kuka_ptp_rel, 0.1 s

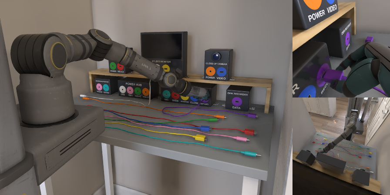R joints -4 84 -52 67 55 -1 75, 644 -334 46, 76 -12 -64, -15 -99 1, 6, tips 10 27 103, 13 54 105, 6 38 52. Torso joints 580. Base. Camera -433 -444 363, 91 32 -28, 32 -95 -3

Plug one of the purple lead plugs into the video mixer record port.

GRIP(0.0)
SET_thumb({thumb_x -3.0, thumb_y -14.0, thumb_z 7.0})
SET_index({index_x -3.0, index_y 16.0, index_z 9.0})
